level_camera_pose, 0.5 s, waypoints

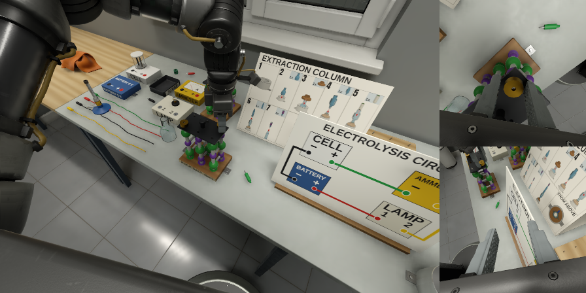R 400 224 209, -56 64 52, 68 0 73, 41. L 6 402 422, 0 100 0, 4 0 -100, 33. Base. Head 13 50. Camera 593, 0 77 64, 100 0 0
R600556302444564552568500573041 L501600356500600500504500400033 B500500500 E500500

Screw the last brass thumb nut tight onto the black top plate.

L501601356500600500591500460033
